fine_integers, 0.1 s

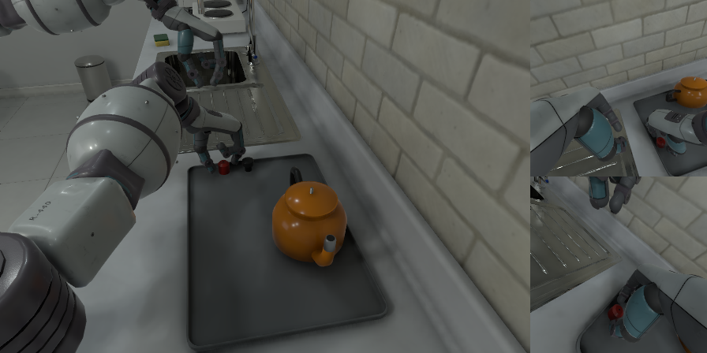R 804 433 34, 3 0 -100, 97 24 3, 23, tips 21 28 153, 22 88 154, 9 55 93. L 800 557 193, -1 -31 -95, -100 3 0, 3, tips 22 -41 151, 24 -74 152, 8 -54 92. Camera 729 -252 520, 20 76 -62, 96 -26 -1
80432,43251,3413,19269,24515,310,2296,2078,2815,15284,2223,8832,15448,891,5470,9284,79956,55738,19301,20126,-20837,3198,298,2225,-4078,15127,2418,-7406,15246,833,-5426,9157

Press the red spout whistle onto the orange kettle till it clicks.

80429,43263,3443,19271,24512,314,2088,2078,3115,15284,2223,8632,15448,888,5443,9218,79942,55750,19296,20126,-20837,3197,986,2125,-3678,15327,2318,-7906,15446,833,-5426,9257
